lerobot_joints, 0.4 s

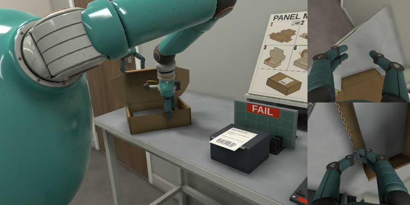R joints 114 45 -106 106 89 -51 42, 467 -32 858, 14 15 -98, 72 67 20, 0, tips 0 -8 145, 12 3 146, -12 9 146. L joints 87 76 -65 95 -96 73 3, 587 311 965, 34 -6 -94, 74 -60 30, 52, tips 0 35 145, 12 -34 147, -12 -34 147. Torso joints 451. Base. Camera -133 -676 1192, 61 73 -31, 75 -66 -9
{"right_j1.pos": 114.2, "right_j2.pos": 44.8, "right_j3.pos": -105.6, "right_j4.pos": 106.1, "right_j5.pos": 88.7, "right_j6.pos": -51.1, "right_j7.pos": 42.2, "right_grip.pos": 0, "right_thumb_x.pos": 0.0, "right_thumb_y.pos": -7.9, "right_thumb_z.pos": 144.6, "right_index_x.pos": 11.5, "right_index_y.pos": 2.9, "right_index_z.pos": 145.8, "right_middle_x.pos": -11.5, "right_middle_y.pos": 9.3, "right_middle_z.pos": 146.5, "left_j1.pos": 87.0, "left_j2.pos": 76.5, "left_j3.pos": -64.5, "left_j4.pos": 95.3, "left_j5.pos": -95.7, "left_j6.pos": 72.7, "left_j7.pos": 2.9, "left_grip.pos": 41, "left_thumb_x.pos": 0.0, "left_thumb_y.pos": 35.0, "left_thumb_z.pos": 145.3, "left_index_x.pos": 11.5, "left_index_y.pos": -34.2, "left_index_z.pos": 146.8, "left_middle_x.pos": -11.5, "left_middle_y.pos": -34.2, "left_middle_z.pos": 146.9, "t1.pos": 450.7, "forward.pos": 0.0, "left.pos": 0.0, "turn_left.pos": 0.0}

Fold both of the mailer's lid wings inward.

{"right_j1.pos": 115.6, "right_j2.pos": 41.4, "right_j3.pos": -105.6, "right_j4.pos": 108.4, "right_j5.pos": 83.7, "right_j6.pos": -55.0, "right_j7.pos": 71.5, "right_grip.pos": 0, "right_thumb_x.pos": 0.0, "right_thumb_y.pos": 20.7, "right_thumb_z.pos": 126.0, "right_index_x.pos": 11.5, "right_index_y.pos": -18.7, "right_index_z.pos": 132.9, "right_middle_x.pos": -11.5, "right_middle_y.pos": -16.9, "right_middle_z.pos": 131.9, "left_j1.pos": 87.0, "left_j2.pos": 76.5, "left_j3.pos": -64.5, "left_j4.pos": 95.4, "left_j5.pos": -95.7, "left_j6.pos": 72.7, "left_j7.pos": 2.9, "left_grip.pos": 42, "left_thumb_x.pos": 0.0, "left_thumb_y.pos": 34.7, "left_thumb_z.pos": 145.2, "left_index_x.pos": 11.5, "left_index_y.pos": -33.7, "left_index_z.pos": 146.7, "left_middle_x.pos": -11.5, "left_middle_y.pos": -34.0, "left_middle_z.pos": 147.0, "t1.pos": 450.7, "forward.pos": 0.2, "left.pos": 0.1, "turn_left.pos": 0.0}
